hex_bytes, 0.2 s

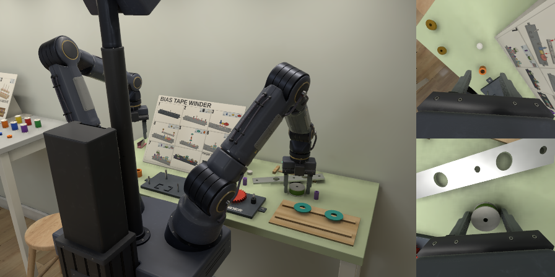R 303 650 1124, 0 100 0, 99 0 -16, 66. L -300 511 1327, 0 100 0, 96 0 28, 61. Base. Camera 663, -1 37 93, 100 2 0

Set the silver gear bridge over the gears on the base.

8077FE72A80380080F65E7FD8037FF80080080071C800800800
